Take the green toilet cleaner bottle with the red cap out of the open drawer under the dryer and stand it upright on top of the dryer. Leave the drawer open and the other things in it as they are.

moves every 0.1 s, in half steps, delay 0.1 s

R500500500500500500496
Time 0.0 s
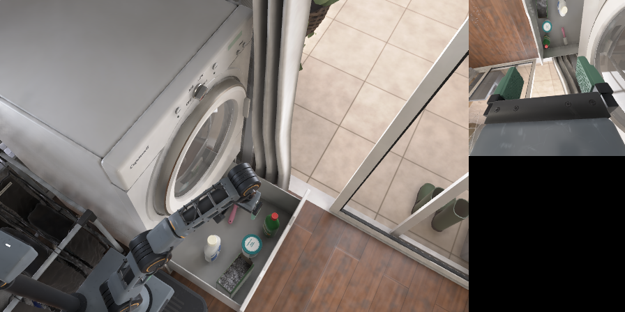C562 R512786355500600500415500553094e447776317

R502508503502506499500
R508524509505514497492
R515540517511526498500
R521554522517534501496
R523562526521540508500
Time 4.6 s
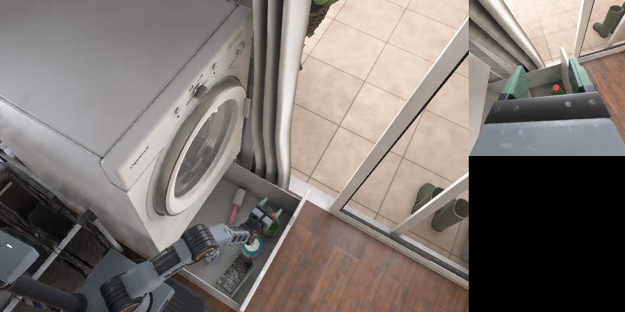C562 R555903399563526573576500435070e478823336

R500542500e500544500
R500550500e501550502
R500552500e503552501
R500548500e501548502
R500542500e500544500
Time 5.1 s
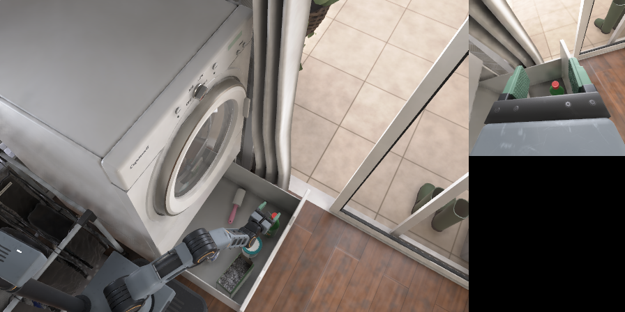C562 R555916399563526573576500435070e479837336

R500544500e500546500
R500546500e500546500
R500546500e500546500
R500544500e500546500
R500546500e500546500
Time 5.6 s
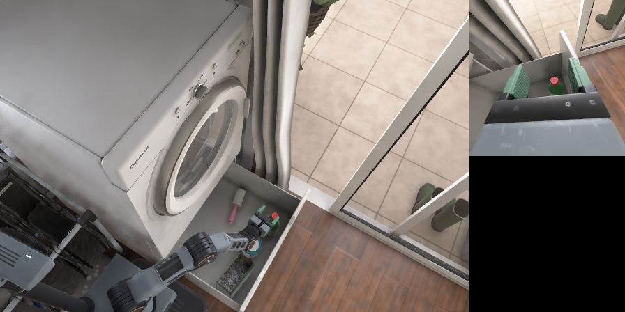C562 R555927399563526573576500435070e479847336

R500544500e500546500
R500546500e500546500
R500546500e500546500
R500544500e500546500
R500544500e500544500
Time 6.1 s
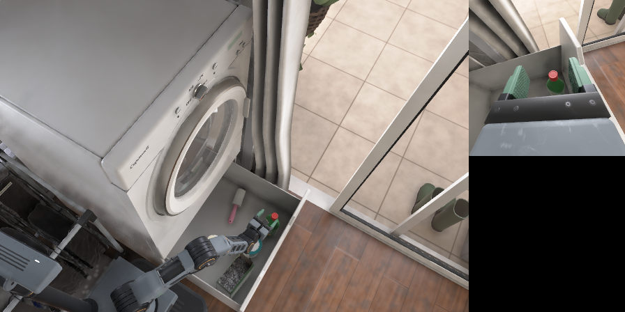C562 R555940399563526573576500435070e479859336

R500544500e500544500
R500542500e500542500
R500542500e500542500
R500542500e500542500
R500542500e500542500
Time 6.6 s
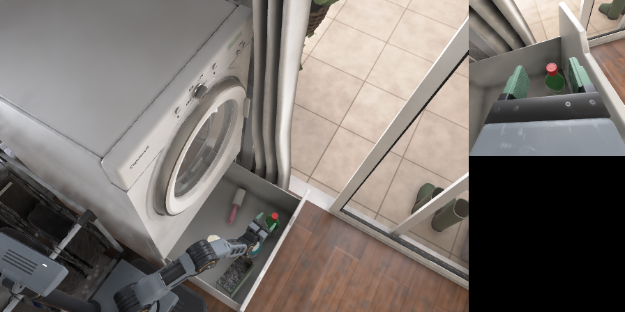C562 R555951399563526573576500435070e479871336

R500540500e500542500
R500544500e500544500
R500544500e500544500
R500536500e499538498
R500528500e497530499
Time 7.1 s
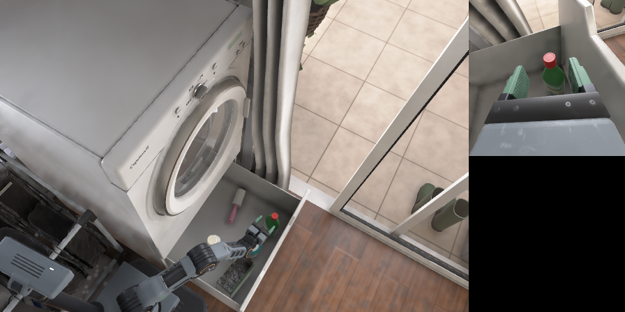C562 R555963399563526573576500435070e479882336

R500518500e499520498
R500508500
hold
hold
hold
hold
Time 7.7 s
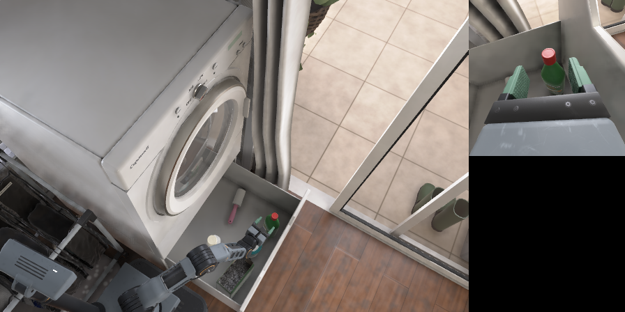C562 R555966399563526573576500435070e478887336

R509516511
R521532522
R530548533
R538550542502500499500
R542550549
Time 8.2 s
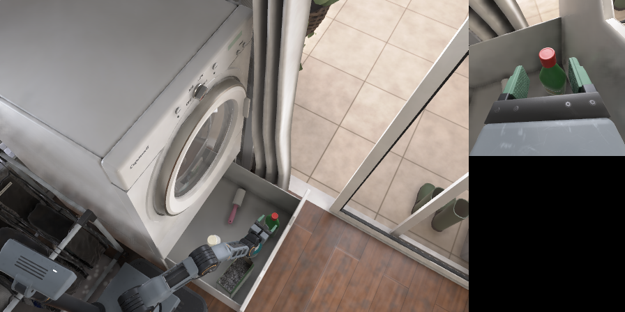C562 R560973405563526573576500435070e480895338

R545546550
R539534544
R531522535
R521510522
R512508512500502500500
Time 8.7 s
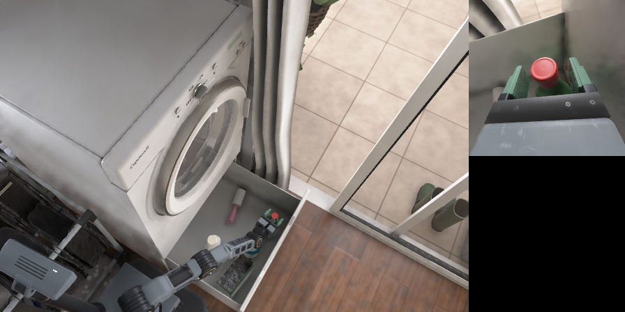C562 R570982416563526573576500435070e479923340

R506502506
hold
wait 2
R502500499500500500460
R502500499500500500460
R500500500500500500460
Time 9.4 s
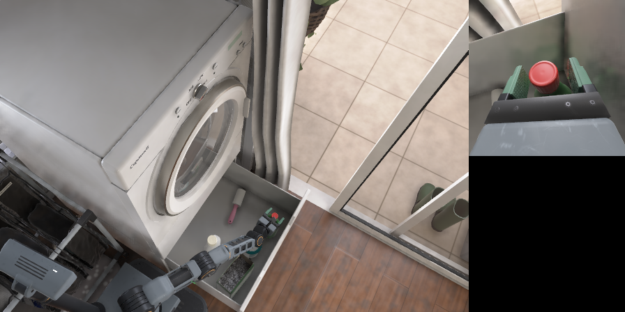C562 R571982417563526573575500434070e477929340

hold
R500500500500500500460
R500500500500500500460
R500500500500500500460
R500500500500500500460
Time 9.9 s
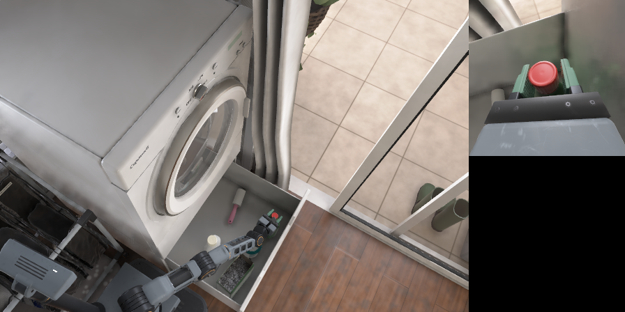C562 R571982417563526573575500434041e477929340

hold
hold
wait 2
R499494498
R499478498
R499452498
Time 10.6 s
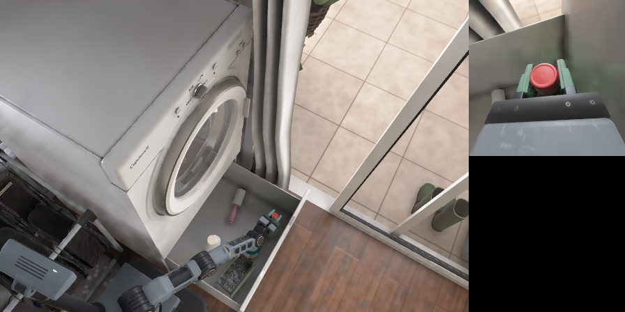C562 R571982417564526573575500434035e478926340

R500422500
R497404499500498500500
R492396498500496500500
R491390496
R487394494500496500500
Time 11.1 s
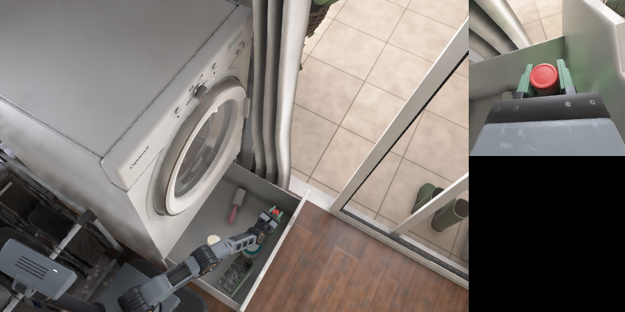C562 R570964417563526573576501435035e479905341

R482394494500494500500
R476394491500492500500
R469396488502490499500
R466400486502490499500
R457402484499488498500
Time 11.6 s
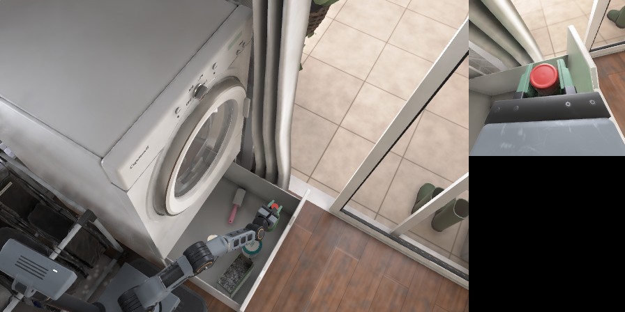C562 R564938414558527577580501439035e475880337

R448406480499484498500
R438414475502482499500
R433426475502482499500
R441444477500484500500
R453462482500486500500
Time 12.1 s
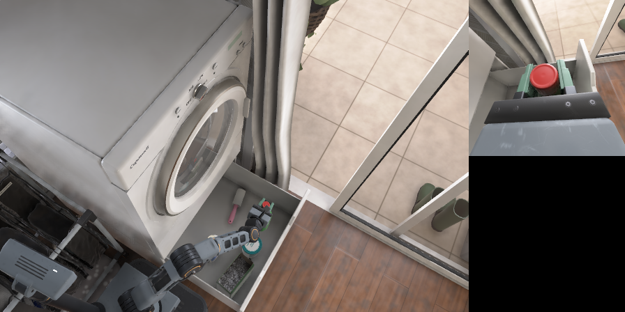C562 R549916408548526584587501451035e464859328

R475480490
hold
hold
hold
hold
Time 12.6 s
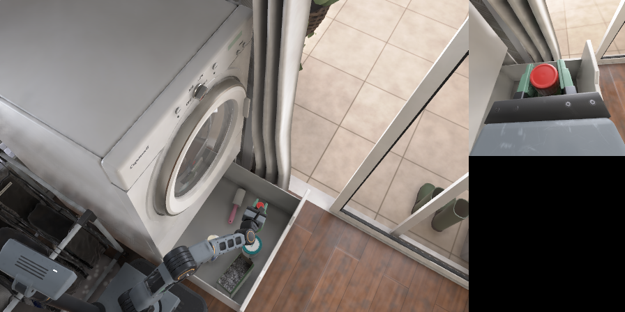C562 R543912406542526587590501456035e461854325

hold
R500494500
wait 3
R499494498
R499490498
R499482498e499488498
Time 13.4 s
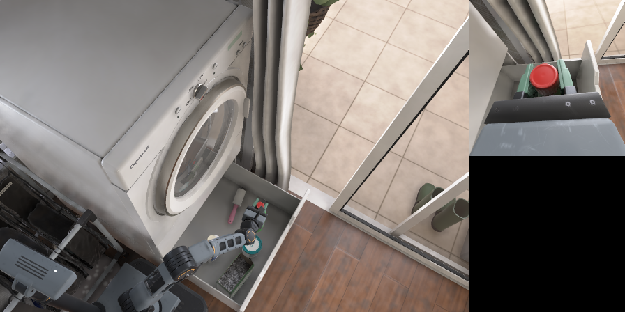C562 R543911406542526587590501456035e460854325

R500476500e500478500
R500470500e500470500
R498466501e500466500
R497458499e499460498
R499452498e499456498
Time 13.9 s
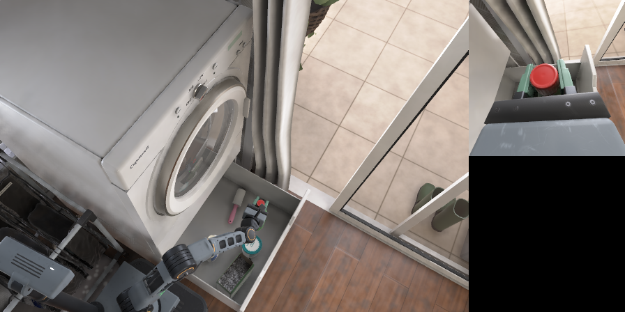C562 R543904406542526587590501456035e460848325

R499448498e498454497
R500444500e496454498
R500446500e496454498
R499454498e499456498
R499458498e500458500
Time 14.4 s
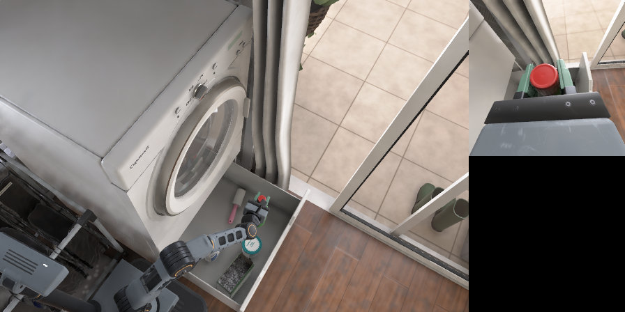C562 R543891406542526587590501456035e460836325

R499456498e500458500
R500454500e500458500
R499454498e499458498
R499456498e499458498
R499458498e500458500
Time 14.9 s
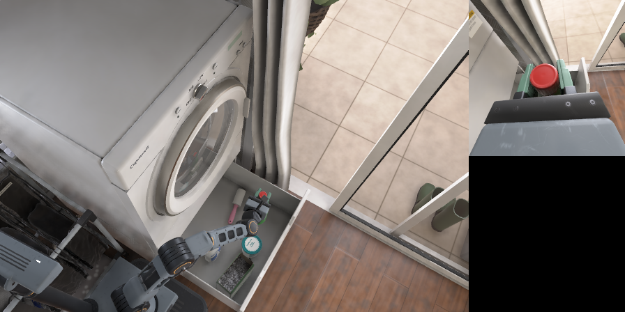C562 R543880406542526587590501456035e460825325

R500454500e500458500
R498454501e500458500
R497454499e500458500
R499454498e499458498
R499458498e500460500
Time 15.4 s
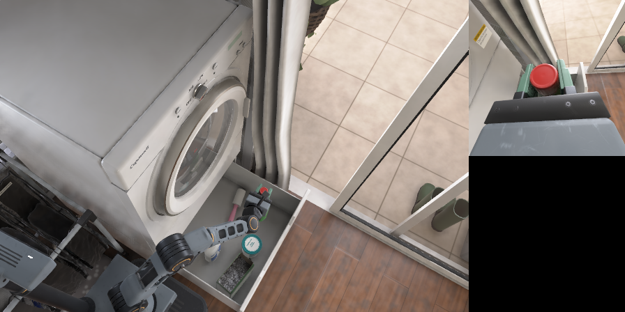C562 R543868406542526587590501456035e460812325

R500458500e500460500
R500458500e500460500
R499454498e499458498
R499456498e499458498
R499458498e500458500
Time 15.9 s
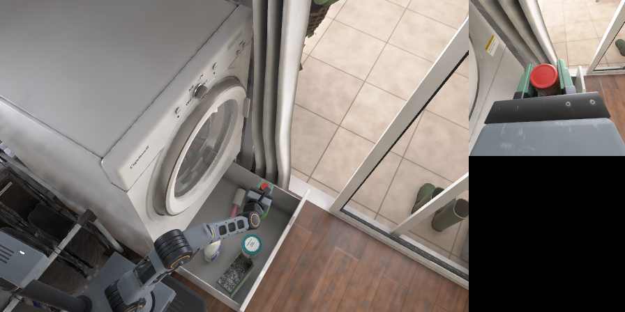C562 R543858406542526587590501456035e460803325

R499454498e499456498
R499454498e499456498
R500450500e499456498
R500454500e500458500
R497456499e500458500
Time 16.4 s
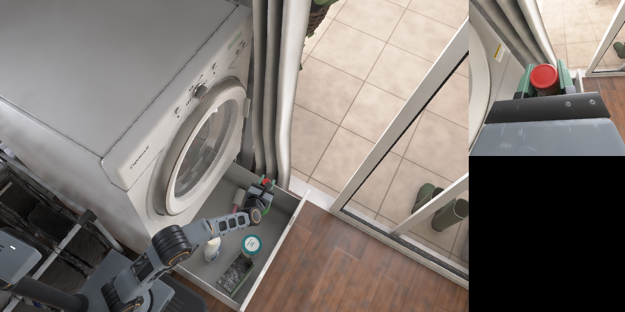C562 R543847406542526587590501456035e460792325

R497456499e500458500
R499454498e499458498
R499456498e500458500
R499456498e500458500
R500454500e500458500
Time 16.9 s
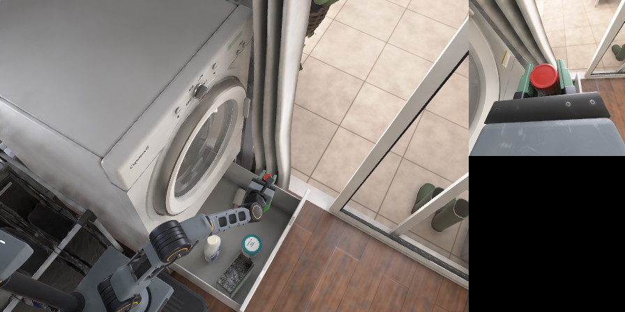C562 R543835406542526587590501456035e460779325

R500454500e500458500
R499454498e500458500
R499456498e499458498
R499456498e499458498
R499456498e500458500
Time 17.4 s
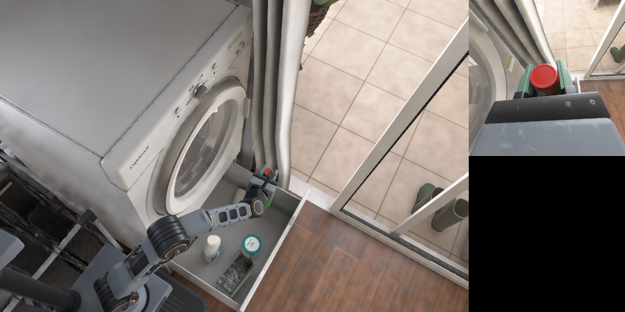C562 R543824406542526587590501456035e460768325

R497454499e500458500
R497456499e499458498
R499458498e500460500
R499464498e503462501
R499472498e504468502
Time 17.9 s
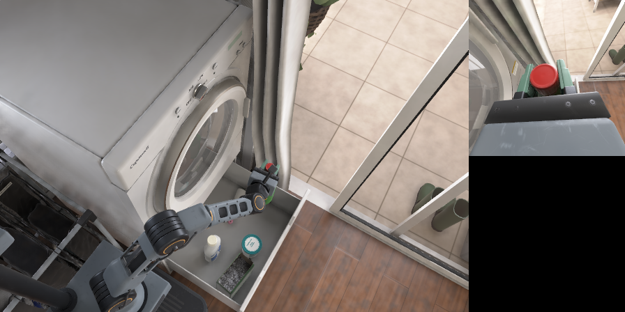C562 R543814406542526587590501456035e460759325

R500480500e503478501
R500486500e503488501
hold
hold
hold
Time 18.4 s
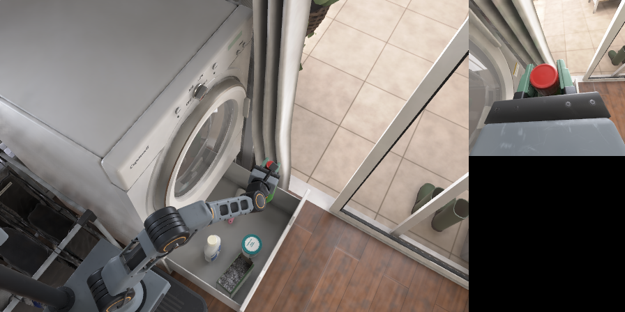C562 R543811406542526587590501456035e461754326

hold
hold
R499486498e499490498
R499472498e499474498
R499456498e499460498
R499446498e496452498
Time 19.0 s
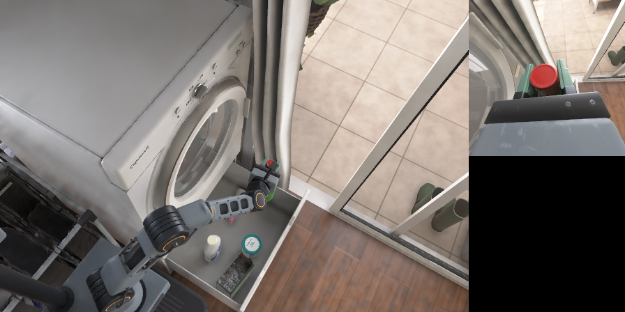C562 R543808406542526587590501456035e460752325

R497442499e496452498
R497446499e496454498
R499454498e499458498
R499458498e502460499
R499454498e500458500
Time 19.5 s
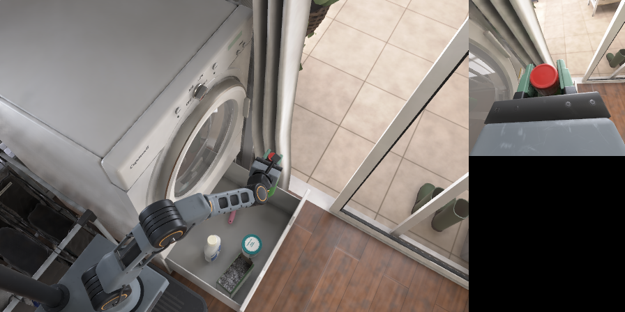C562 R543795406542526587590501456035e460740325

R499454498e500458500
R500456500e500458500
R499466498e504462502
R497480499e504476502
hold
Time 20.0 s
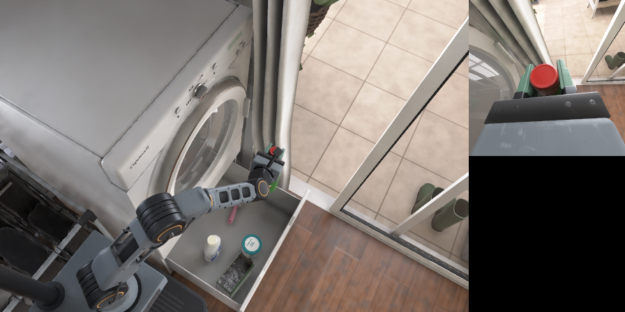C562 R543785406542526587590500456035e460728325

hold
hold
hold
hold
R491476496500498500500
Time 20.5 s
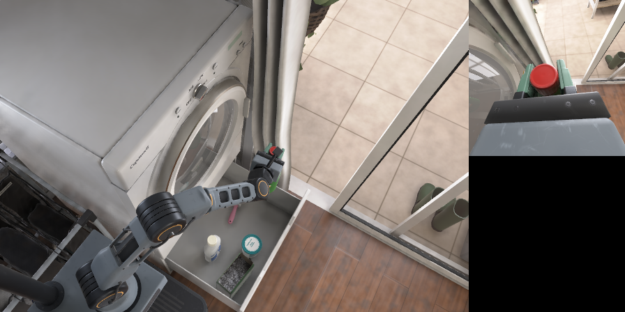C562 R543785406542526587590501456035e460728325

R480456491500496500500
R470430486500494500500
R465416484500492500500
R459404483499492498500
R455398481499490498500
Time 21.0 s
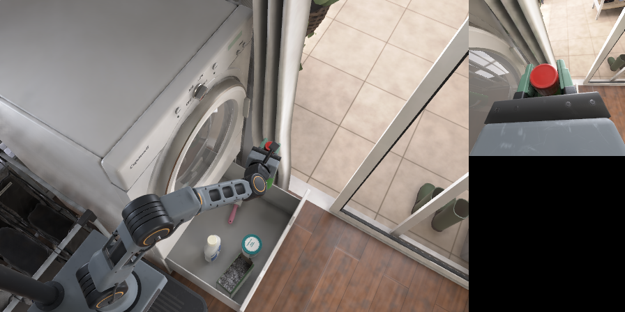C562 R537771403538527589592501460035e454721321

R453392482501490497500
R455394481502490499500
R453396482502490499500
R453394482500492500500
R453394482500492500500
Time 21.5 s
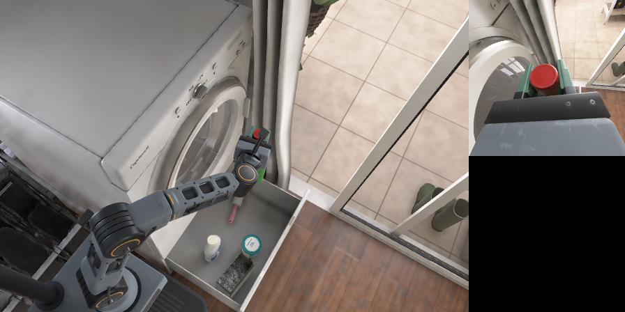C562 R524744398530526592595501469035e439712312

R453394482501490497500
R455394481501490497500
R455394481502492499500
R452394480502492499500
R452394480502492499500
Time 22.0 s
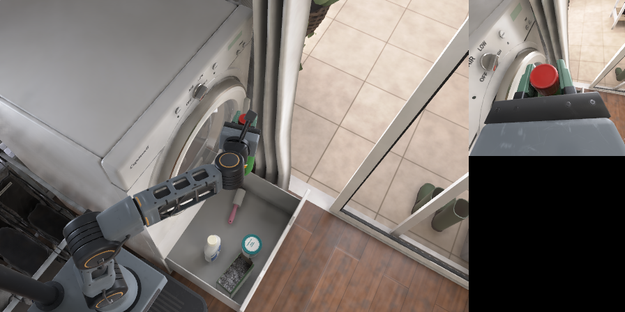C562 R512717393523526594597501476034e428708305

R451396478501492497500
R451398478501492497500
R451398478500494500500
R451396478500494500500
R451398478502494499500
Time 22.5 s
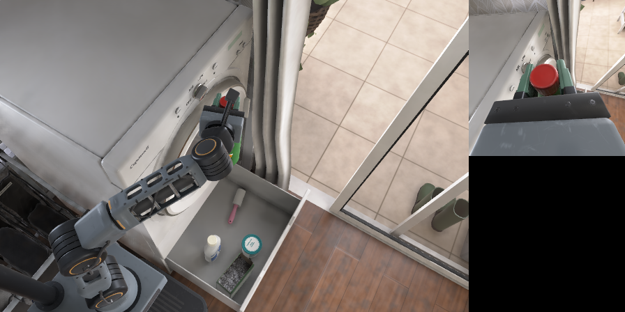C562 R499691388516527595598501483034e421707302

R450400477502494499500
R448400476502494499500
R444402478501494497500
R438406484501492497500
R429414492502490499500
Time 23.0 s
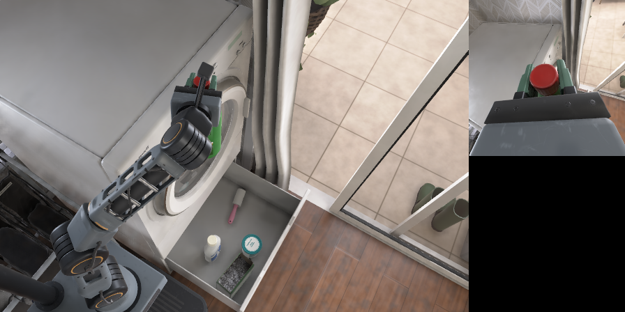C562 R484665382511527596599500488034e422707302

R418424504502488499500
R407434513503486498500
R401450523502486499500
R397464531502484499500
R395478539502482499500
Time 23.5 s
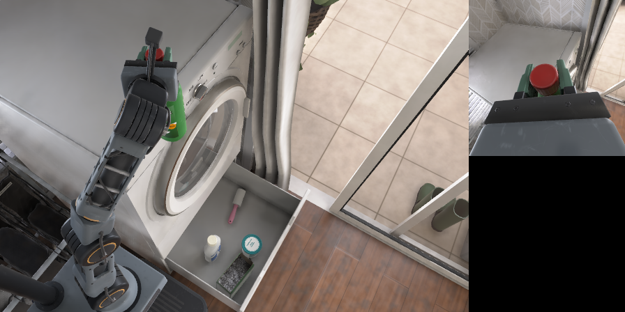C562 R461649384501527596600500499034e427708308

R393490544502480499500
R395498546500480500500
R395506546500482500500
R397512547500482500500
R399516546500482500500
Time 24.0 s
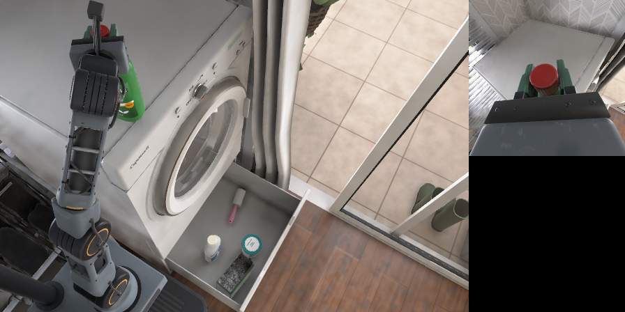C562 R430648398483526595598500517034e420707310

R412520540500484500500
R428524532500486500500
R453526519499490498500
R475524509499494498500
R492516502
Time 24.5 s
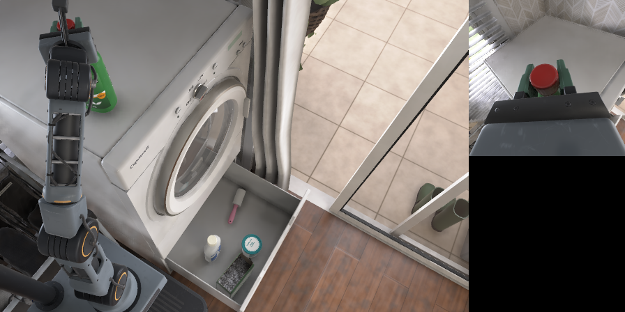C562 R414654405474526593596500527034e416707307

hold
hold
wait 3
R501498497
hold
hold
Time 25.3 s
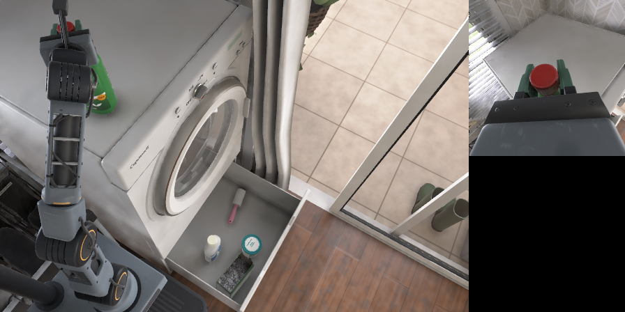C562 R414656405473526593596500528034e415707305

R501498497
R499504498
R499508498
R500508496
R500508496
R501510497
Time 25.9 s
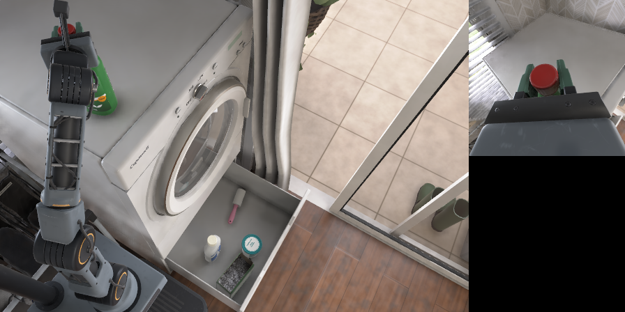C562 R414657405473526593596500528034e415706302

R501510497
R502510499
R499498503
R500498504
hold
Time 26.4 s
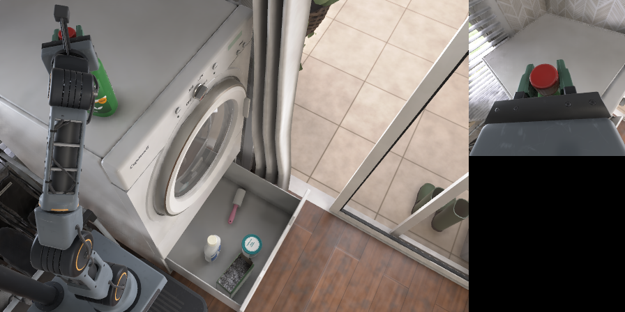C562 R414659405473525593596499528034e415706301

hold
hold
hold
R500500500500500500520
hold
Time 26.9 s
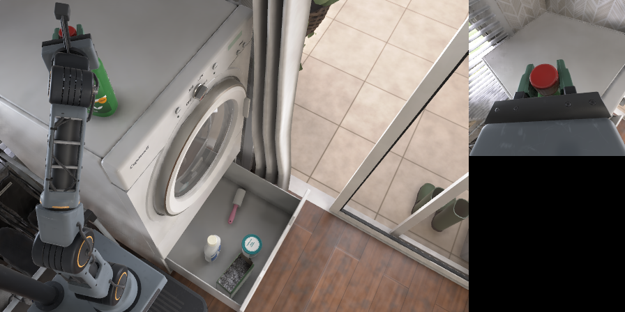C562 R414659405473526593596500528034e415706301

hold
R500500500
hold
hold
hold
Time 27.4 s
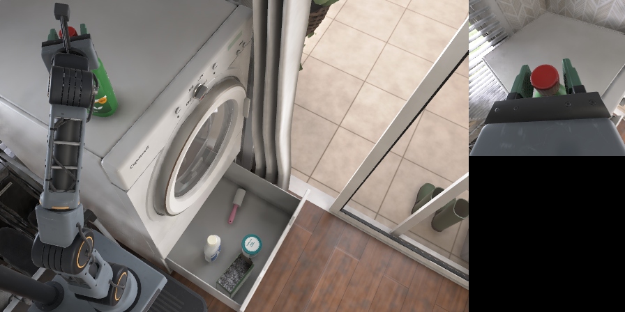C562 R414658405473526593596500528054e415706301

hold
R504496488500500500540
R510490466
R517482440
R525476419
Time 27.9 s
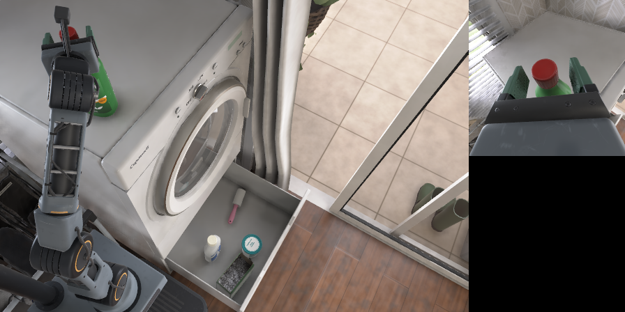C562 R415657400473526593596500528077e414706299

R527474411
R525476412
R522480425
R516484446
R509490469
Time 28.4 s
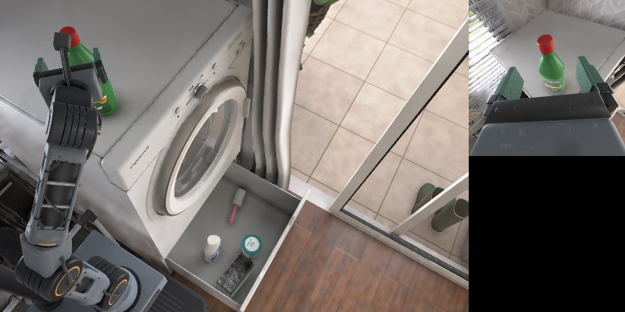C562 R421651379473526593596499528094e410707290

R504496488
hold
hold
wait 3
R501500502
hold
